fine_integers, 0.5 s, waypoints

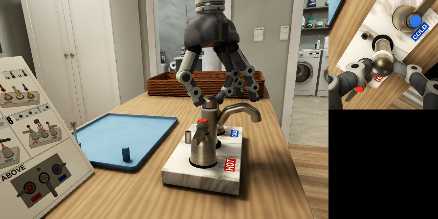R 460 30 996, 0 0 -100, -77 -64 0, 30, tips 0 -29 176, 30 95 176, 0 25 178, -30 94 176. Base. Camera 328 537 1117, 43 -86 -28, -90 -43 -5
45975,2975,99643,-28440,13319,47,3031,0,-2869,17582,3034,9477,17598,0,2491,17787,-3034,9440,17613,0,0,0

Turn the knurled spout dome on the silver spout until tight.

45933,2935,99725,-28464,13288,53,4034,0,-3335,17601,3034,11027,16748,0,2964,17820,-3034,10990,16763,12,-3,0
